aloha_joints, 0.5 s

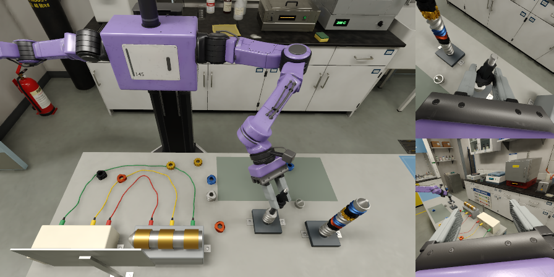R joints 140 106 75 89 -4 -89 147, 434 -500 1259, 65 76 -7, 76 -65 9, 94. L joints 106 71 66 107 21 77 59, 613 425 982, 65 39 -65, 51 -86 0, 34. Torso joints 731. Base. Camera 877 216 1562, -64 0 -76, -2 100 1
[1.858, 1.233, 1.158, 1.871, 0.374, 1.351, 1.037, 0.36, 2.449, 1.858, 1.307, 1.554, -0.074, -1.562, 2.557, 1.00, 0.731, 0.000, 0.000, 0.000]

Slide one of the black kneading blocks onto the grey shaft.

[1.731, 1.192, 1.101, 1.826, 0.277, 1.235, 1.225, 0.57, 2.449, 1.859, 1.307, 1.554, -0.074, -1.563, 2.557, 1.00, 0.731, 0.000, 0.000, 0.000]
